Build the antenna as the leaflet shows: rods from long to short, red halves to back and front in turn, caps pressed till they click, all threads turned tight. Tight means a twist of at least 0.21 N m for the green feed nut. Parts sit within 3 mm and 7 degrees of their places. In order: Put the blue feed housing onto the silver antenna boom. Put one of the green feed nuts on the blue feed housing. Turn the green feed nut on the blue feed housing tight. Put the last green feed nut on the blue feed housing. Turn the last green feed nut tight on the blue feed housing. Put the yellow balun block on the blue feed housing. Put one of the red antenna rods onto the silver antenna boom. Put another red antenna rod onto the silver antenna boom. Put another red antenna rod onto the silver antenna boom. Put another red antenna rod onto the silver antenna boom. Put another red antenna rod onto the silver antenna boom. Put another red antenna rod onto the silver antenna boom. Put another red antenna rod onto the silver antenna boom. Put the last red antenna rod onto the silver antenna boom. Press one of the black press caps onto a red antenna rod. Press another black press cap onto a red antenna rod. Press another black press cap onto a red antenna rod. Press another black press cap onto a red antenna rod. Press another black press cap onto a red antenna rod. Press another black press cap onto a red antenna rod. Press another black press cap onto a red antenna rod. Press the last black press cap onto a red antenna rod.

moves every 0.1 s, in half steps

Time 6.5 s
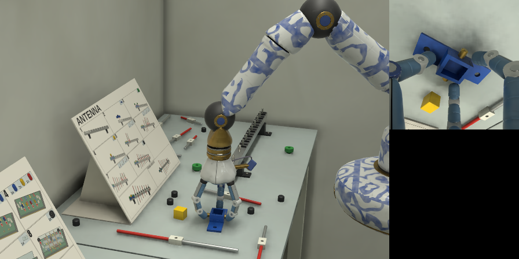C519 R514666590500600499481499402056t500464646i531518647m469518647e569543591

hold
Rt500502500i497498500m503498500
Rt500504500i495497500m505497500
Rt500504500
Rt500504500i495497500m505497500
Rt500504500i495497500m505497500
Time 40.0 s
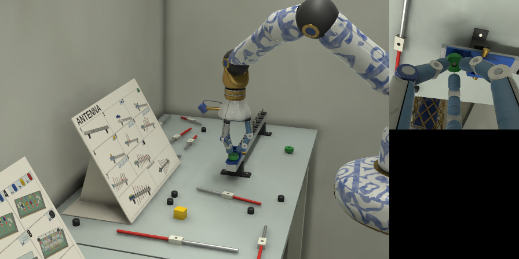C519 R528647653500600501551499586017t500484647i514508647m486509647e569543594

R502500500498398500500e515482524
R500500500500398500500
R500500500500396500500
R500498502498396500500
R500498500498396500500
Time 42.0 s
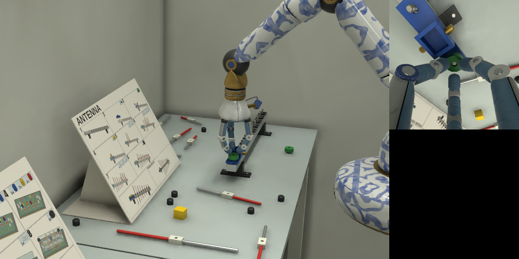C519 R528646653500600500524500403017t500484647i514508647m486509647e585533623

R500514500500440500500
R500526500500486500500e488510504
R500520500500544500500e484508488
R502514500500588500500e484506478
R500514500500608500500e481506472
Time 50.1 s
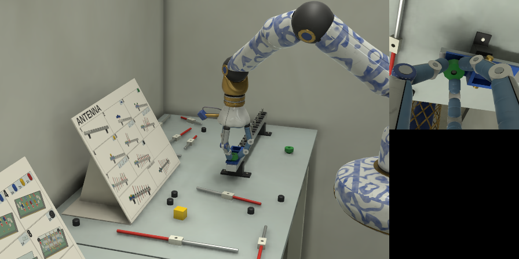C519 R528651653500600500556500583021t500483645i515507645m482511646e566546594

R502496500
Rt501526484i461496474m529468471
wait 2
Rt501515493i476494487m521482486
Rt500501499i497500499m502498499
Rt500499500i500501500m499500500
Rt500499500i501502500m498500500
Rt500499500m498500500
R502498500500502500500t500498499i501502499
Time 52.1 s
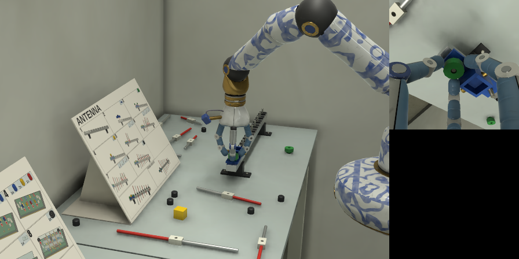C519 R528651653500600500512500599033t500476646i522512646m478513646e568544597

R500500500500492500500i501501500
hold
Rm500502500
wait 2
Rm501502501
R500500502
hold
Rm501502500
Rm501503500
Rt500501500i498500500m503500500
Rt500504500i496498500m505498500
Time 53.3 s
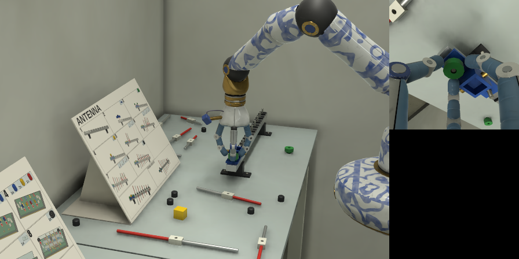C519 R528651653500600500508500600034t500476646i522512646m478512647e568543597

hold
Rt500504500i496498500m506498499
Rt500501500i496498500m502500499
R498500500t500499500i496498500
Ri499499500
Rt500510496i489493494m515493493
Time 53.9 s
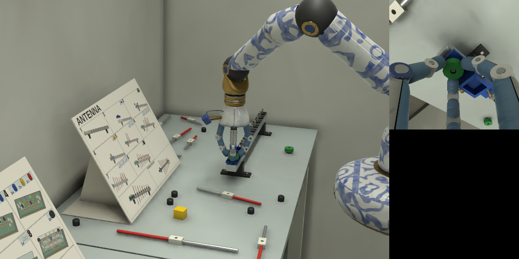C519 R528651653500600500508500600027t500478646i517510647m479510647e568543597

Rt500522489i475486483m529485483
Rt500530483i466480472m538480472
hold
R498498500500504500500t500527484
R498498500500510500500
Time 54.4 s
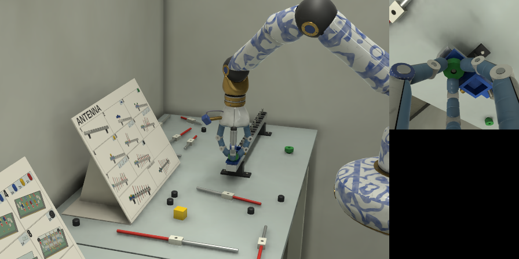C519 R528651653500600500510500599022t500481645i515509645m481508646e568544597

R498498500500514500500m536482473
R498498500500514500500
R498498500500514502500
R498498502500514502500
R498498502500514500500i466482474
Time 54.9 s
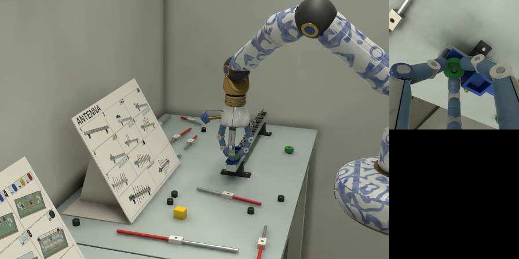C519 R529651653500600500523500597022t500481645i517508646m483510646e568544597

R496498500500514500500
R496498500502514500500
R496498502502516500500i465484473m533479473
R496498502500516500500
R496498502500516500500i464485473m531477474
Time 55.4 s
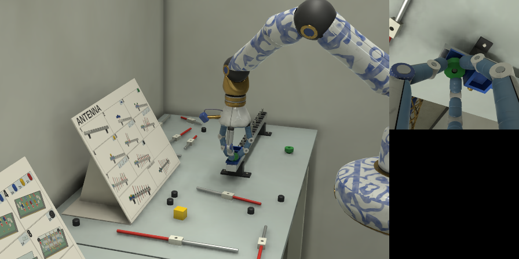C519 R529651653500600500534500594022t500481645i518507646m485512646e567545596

R496498502500514500500
R496498502500514500500i462486472m531476474
R496498502500516502500e494506492
R498498502500516502500t501527484i462488472m530474473
R500498500500514500500
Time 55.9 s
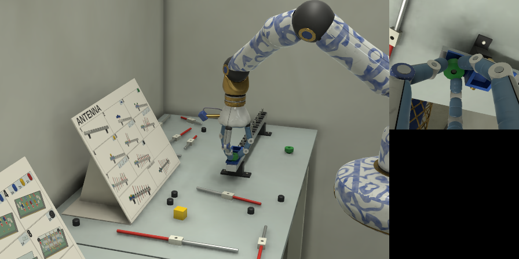C519 R528651653500600500546500589021t500482645i516505645m484513646e566546594

R500498500500514500500
R500498500500514500500t501526484i463491473m530472472
R500498500500514500500
R500498500500510500500t501526484i462492473m529470471
hold
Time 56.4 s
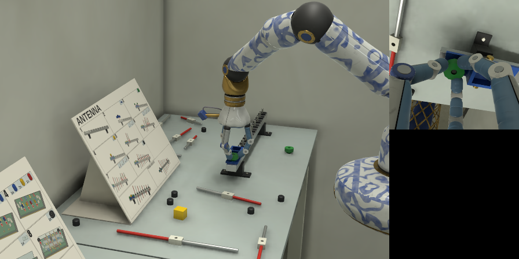C519 R528651653500600500555500584021t500482645i516504645m485514646e566547594

Rt501525485i462494474m528468472
hold
R500498500t501525485i461495473m528467471
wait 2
R500496500t501525485i461497474m527466471
Rt501525485
Rt501525484i460498473m527466470
Rt502525485m527465470
Rt502525485
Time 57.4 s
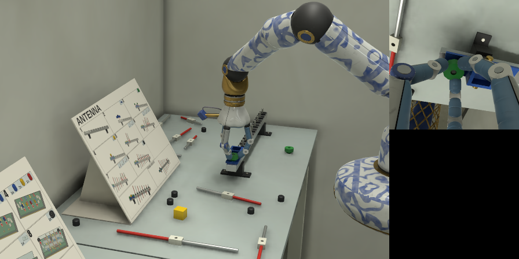C519 R528651653500600500555500584020t500482645i515506645m482511646e566547594

R502496498500498500500t501515493i475496487m522480485
R502496498500490500500t500501499i498499499m504500499
R502496498500484500500t500499500i501500500m501502500
R502498500500486502500t500499500i501500500m500502500
R500498500500492502500t500499499i500500499
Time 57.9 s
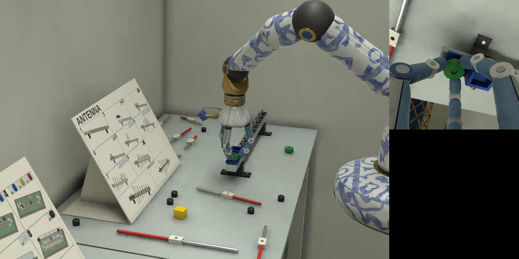C519 R528651653500600500546500589026t500480645i518506646m481513647e566546594

R500498500500494500500t500498499i501501499m499502499
R502480502500492500500t500497500i502501499m499502499
R504446504500488500500m499502499
R518428520500474500500t500499501i503503500m499501500
R545436553500450500500t500499501i503504501m498499500
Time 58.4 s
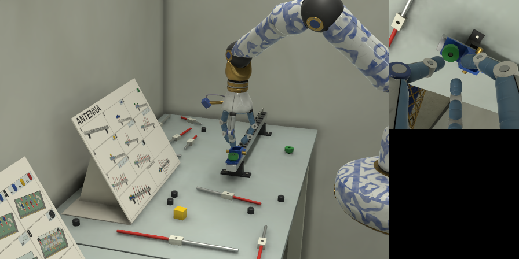C519 R530641655500600500534500594031t500477645i520508645m480515646e571540595

R570462583500432500500t500498501i502504501
R582494596500422498500i501503501m498498500e526480571
R584518596500416498500t500498501e518496580
R582528596500414500500e520502586
R584530598500414500500i501501500
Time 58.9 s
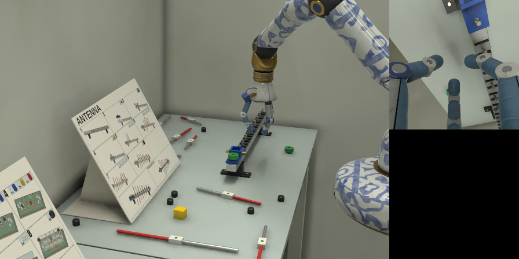C519 R551640679500600500463500593035t500474647i522512646m477513646e579535615

R586530598500414500500
R584528598500416500500
R582528594500422500500
R574526586502432500500
R562522573502448500500
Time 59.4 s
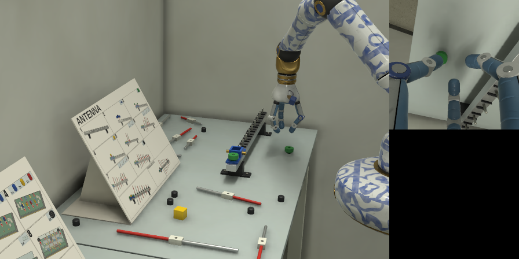C519 R574648705500600499410500543036t500474647i523513646m477513646e587539639

R543514549502466500500
R520506522502484500500
R504500504
hold
hold
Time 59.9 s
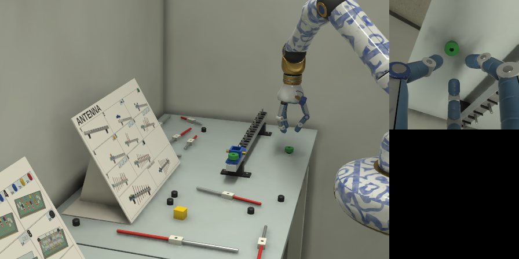C519 R579650712500600500404500528036t500474647i523513646m477513646e590541645

R504526500t500497500i502502501m498501501
R508552500
R506562502m498501500e486532522
R502560500i501501500e486532520
R500550498500500502500e490526518
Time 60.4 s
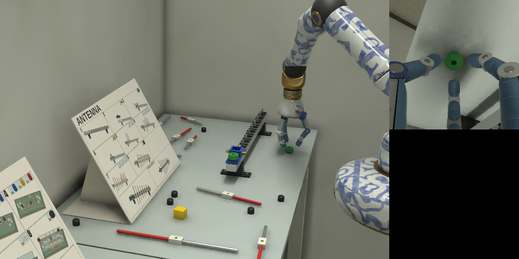C519 R580664712500600500404500529041t500471647i525515647m475514647e588548649

R500536500e494520514
R502520500e498510508
Re500502502
hold
hold
Rt500506500i495497500m504498500
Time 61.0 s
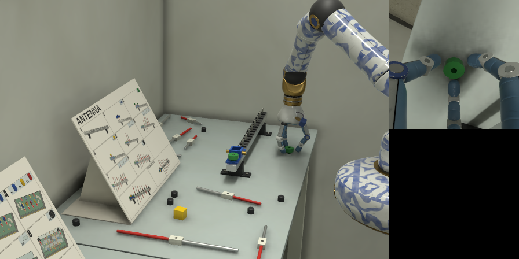C519 R580668712500600500404500529042t500471647i525515647m475514646e587550651

hold
Rt500506500i495497500m504498500
Rt500506500i495497500m504498500
Rt500506500i495497500m504498500
Rt500506500i495497500m504498500
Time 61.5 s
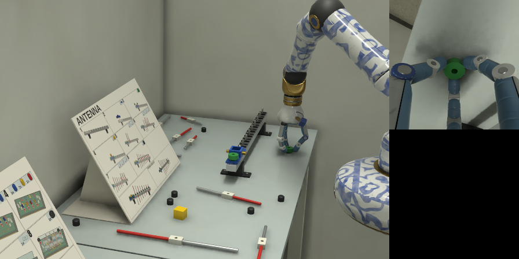C519 R580668712500600500404500529027t500480647i519511647m481511647e587550651

Rt500502499i498498499m501499500
Rt500508496i489493494m510494495
Rt500515492i480488488m518489490
Rt500520489i475485484m524486485
R498480498500494500500
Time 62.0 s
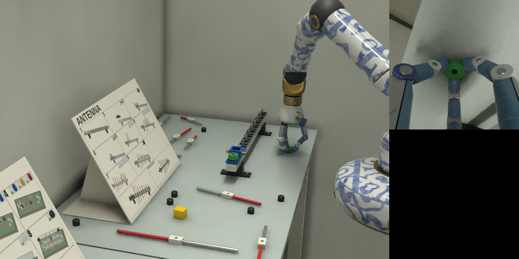C519 R580668712500600500404500529023t500482646i516511646m482511646e587550651

R496446496500482500500i477485485
R480420484500462500500t500516492i480486488m519488489
R455412463500440500500t500514493i483487490m516489491
R431426443498422500500t500516492i481486488m519488489
R414448428498410498500t500518491i478485486m521487487
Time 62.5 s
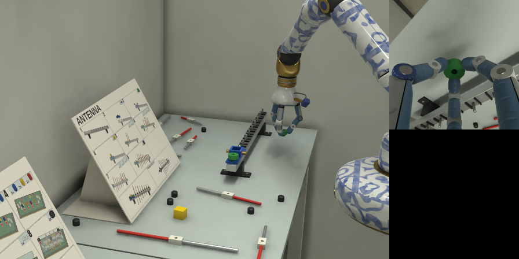C519 R573651706499600501400499494023t500482646i516510646m482511646e591538641

R404468424500406498500t500519490i477485485m522486486
R400478420500408500500
R402484420498410500500
R406486422498416500500
R415486432498430500500e479502472
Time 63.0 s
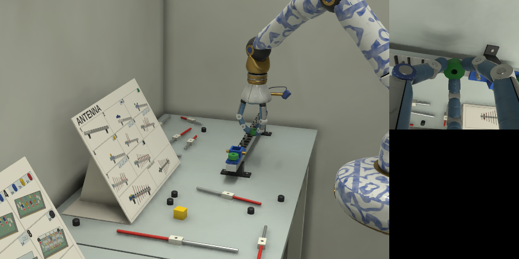C519 R545643683500600500446500416022t500482646i516510646m483510646e588534631

R431488443498446502500
R453492461500466502500
R480496482500486500500t500517492i481486488m518488490
Rt500514494i485488491m515490492
hold
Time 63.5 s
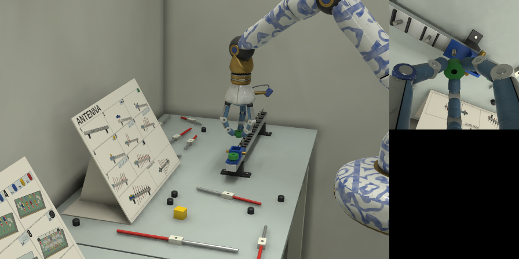C519 R534641675500600500471500404023t500482646i517510646m483510646e585535628

hold
hold
hold
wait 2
R504514502
R506526504502500500500
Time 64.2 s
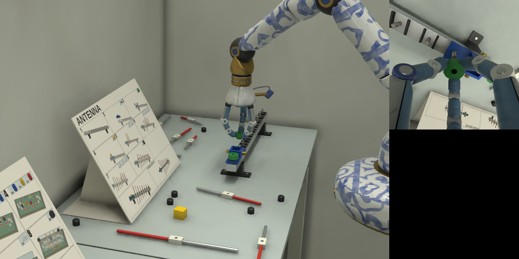C519 R535643675500600500471500404023t500481647i517510646m483510646e585535628

R504526502
R502522500
R502522500
R500524500t500515493m514490493
R500518500
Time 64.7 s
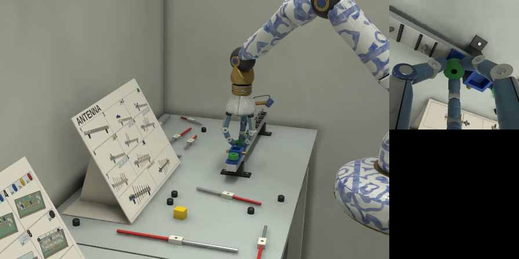C519 R535650675500600501471501404023t500481647i517510646m483510646e583538630

R500512500
Rt500516492i483487490m515489491
Rt500517492i482486489m517488490
Rt500518491i480485487m519486489
Rt500520489i478484485m521485487
Rt500515493i483488490m516489491
Rt500505498i494496497m505496497
Rt500499500i501500500m499500500
Rt500499500i501500500m499500500
Rt500498500i501500500m499501500
Rt500498500i502501500m498501500
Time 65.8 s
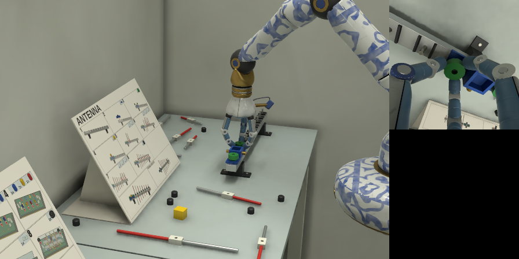C519 R535650675500600501471501404028t500479647i519511647m481512646e582538630

Rt500494500i504502500m496502500
Rt500495500i504502500m495502501
Rm497501501
Ri501500500m499500500
R500498500m501499500
R500488500
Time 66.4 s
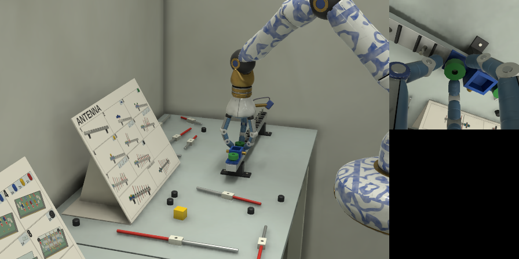C519 R535650675500600501471501404037t500474647i523513647m477513647e582538630

R500478500
R500480500
R500486500498500500500
hold
hold
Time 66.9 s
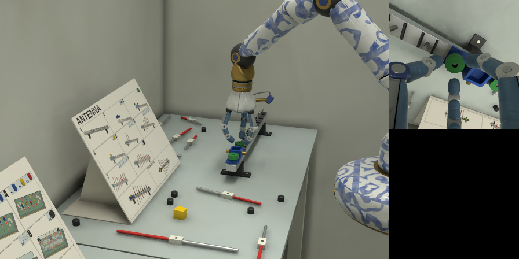C519 R535646675500600500471500404036t500474647i523513647m478513647e584536630

R500500498
hold
hold
hold
R500498500500462502500t500505500i495497500m504497500
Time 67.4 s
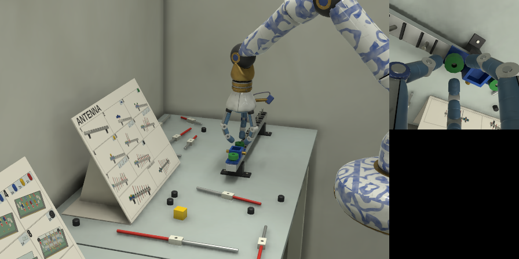C519 R535646675500600500471500404036t500474647i523513647m478513647e584536630

R500496500500424502500
R502496500500410500500t500505500i495497500m505498500
R500498500498410500500t500505500i495497500m505498500
R500500500498410500500t500503499i496498498m504498498
R502502500500416500500t500511495i485492492m514492493
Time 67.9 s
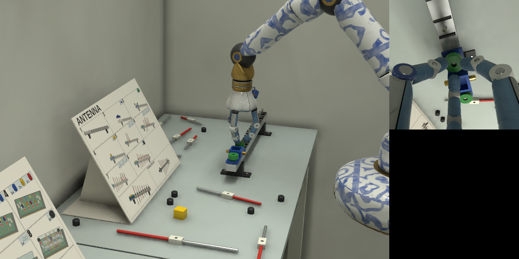C519 R535646675500600500554500416019t500482646i515509646m485509646e588536635

R500514500500448500500t500502499i497498499m503498499
R500524500500488500500t500507497i491495496m509495496e505512524
R500518500500542500500t500496503i506503504m495503504e502508514
R502514498500584500500t500498502i501500501m499500501
R502512496500602500500t500501501i497498499m503498499
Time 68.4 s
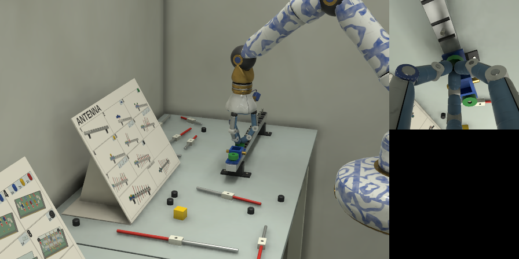C519 R535648675499600501532501405004t500489643i509504643m492505643e589537637

R502512498498608498500t500503500i495497498m505497498
R502512498498608498500t500501501i496499499m503498499
R502512496498606498500t500493504i507505504m492504504
R502510494498606498500t500491505
R502512496498606498500t500490505i507505503
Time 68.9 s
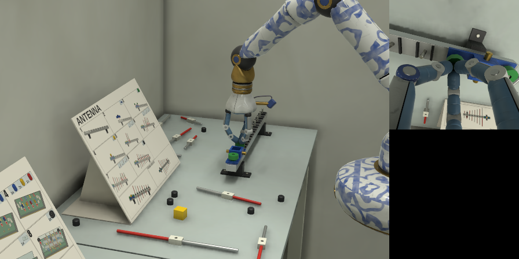C519 R535648675499600500447500415005t500489644i509504644m491504644e585537632

R500512498498606500500t500490505i507505503m493505503
R500512498500608500500t500489505i508505503m493505503e473510475
R502514498500608498500t500489505i507505503m493505503e471512473
R502514498498606498500t500488505i507505504m493505504e474512477
R502514498498608500500t500487505i507505504m493506504
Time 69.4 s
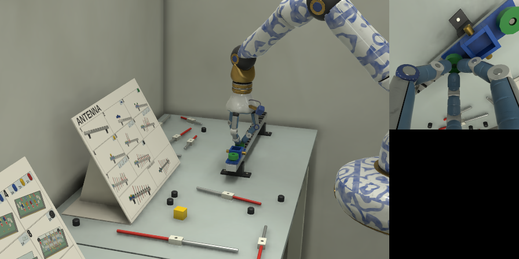C519 R535648675499600500400499507011t500487645i512507645m488507645e579538625

R500514498500608500500i508505504m492506504
R500514498500606498500t500487505i508506504
R498514498498606498500t500502499m492505504
R498514500498606500500t500507497m491504504
R498514500500608500500t500508498i509507505m491504505
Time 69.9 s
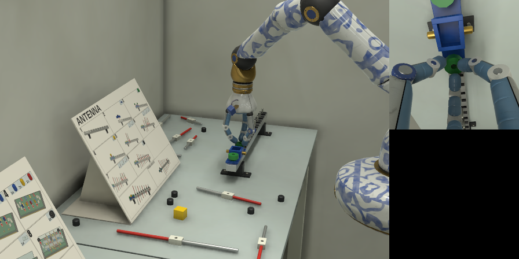C519 R535648675499600500450500587017t500480647i513507645m487509645e575540619

R498514500500608498500t500504499
R498512500500606498500i509508505m490504505e471524473
R498514500500606500500e473524473
R498514500500608500500i510508505e476524477
R500514500498606500500m490503505e476524481
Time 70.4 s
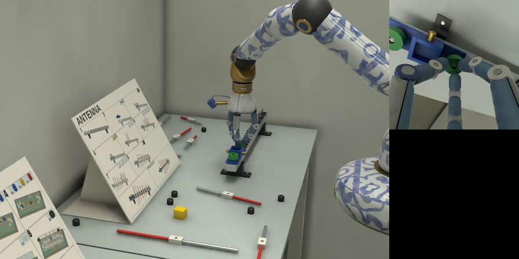C519 R535648675500600500544500590016t500483647i513508646m487509646e569545612

R498514500498606500500
R498514500500606500500
R498514500500608500500i511507504m489502504
R498514498500608500500i497497498
R498512498500606500500i493494497
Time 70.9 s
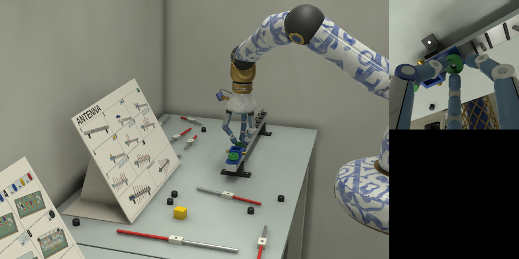C519 R536648675500600500597500523023t500483647i522514650m487509646e564550607

R496512498500606500500i493494497m488503505e480532478
R496512498500606502500i496497498e480532478
R496512498502606502500i498499499m488502505e477534476
R496508500502600500500m487502505e477536476
R496498500500564500500e488522484
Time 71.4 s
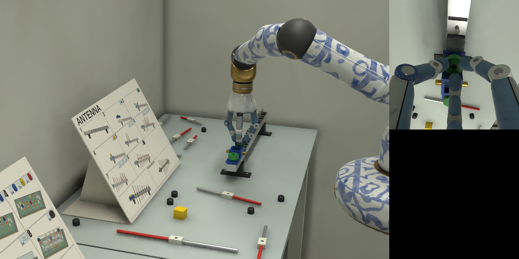C519 R536648675500600500571500429018t500483647i515509647m486509647e559558601

R496488500
R498486500m497500501
Rm506499498
Rm509498497
Rm507498497
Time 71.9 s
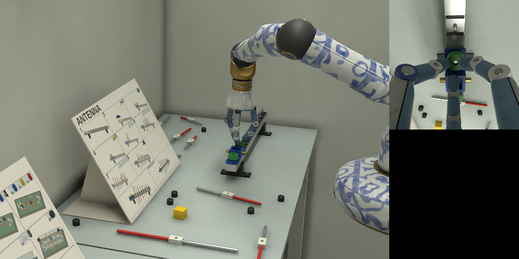C519 R535646675500600499567500426021t500483647i515508647m482509649e559558600

R500500500500494500500m504499498
R500502500502456500500
R500502500502416500500
R502500500500398500500
R502500500500396500500e514478516
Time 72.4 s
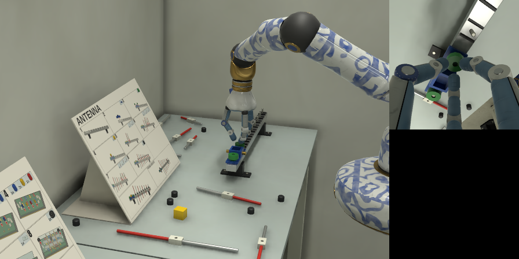C519 R535646675500600500598500479018t500483647i515509647m485508647e561554603

R500500500500396500500
R500498500500396500500
R500498500500394500500
R502500500500394500500
R500500500500396502500e516482518
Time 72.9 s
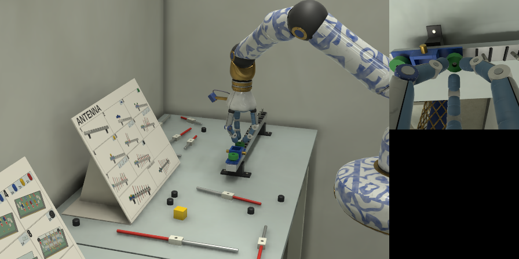C519 R535646675500600500571500570018t500483647i515509647m485508647e566547608

R500500500500396502500
R500500500500394500500
R502500502500394500500
R502500500500396500500
R500500500500396500500
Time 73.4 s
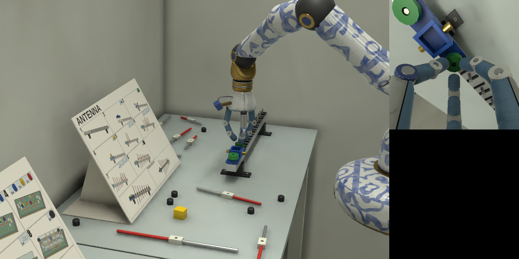C519 R535646675500600500491500600018t500483647i515509647m485508647e571542613

R500500500500394500500
R500500500498394500500e516488522
R500500500498396500500
R500500500500396500500
R502500500500394500500
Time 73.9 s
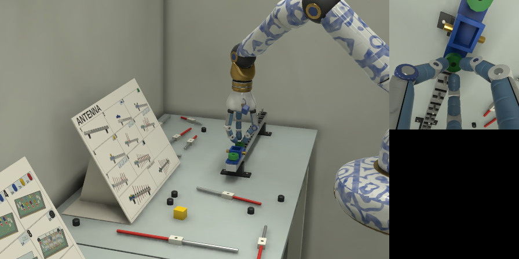C519 R535646675500600500407500537018t500483647i515509647m485508647e576539620

R502498500500394500500
R500500500500396500500
R500500500498396500500
R500500500498396500500e516496520
R500500500500396500500
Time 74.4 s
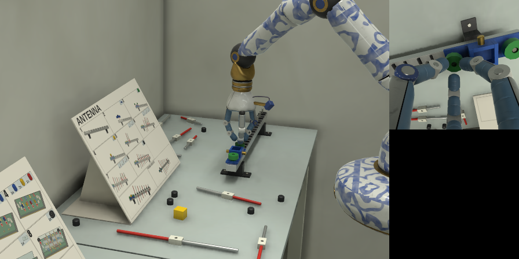C519 R535646675500600500418500443018t500483647i515509647m485508647e581537626

R500500500500396500500
R502500500500394502500
R502500500498394502500
R500500500500396500500
R500500500500396500500
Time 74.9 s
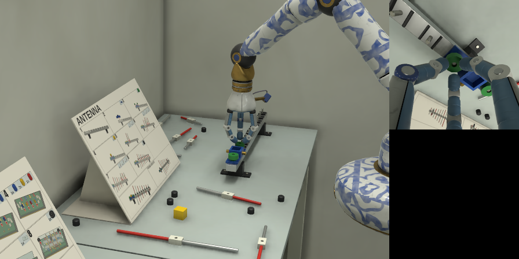C519 R535646675500600500503500400018t500483647i515509647m485508647e587536633

R500500500500396500500e514500520
R502500500498394500500
R502502500498402500500e523504532
R500514500500440500500e519508534
R500524500500486500500e509512526
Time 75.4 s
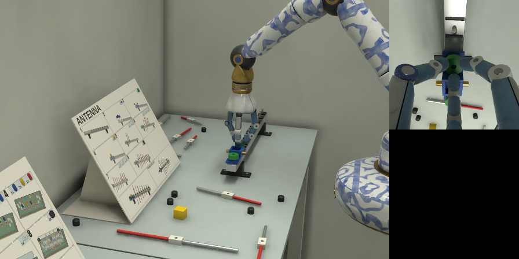C519 R535647675500600500571500429018t500483647i515509647m485508647e591537640

R500518500500542500500
R500514500500584500500
R500514500500604500500t500501500
R500514502500610500500i498501500
R500514502500608498500
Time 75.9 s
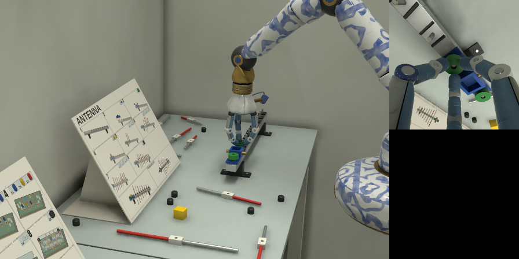C519 R535648675499600500509500400018t500483647i515508647m486509646e589537637

R500514500500608498500m499499502
R500514500500610498500
R502512500500608498500
R502514500500608498500t500501499i497501500m498499502
R500514500500610498500
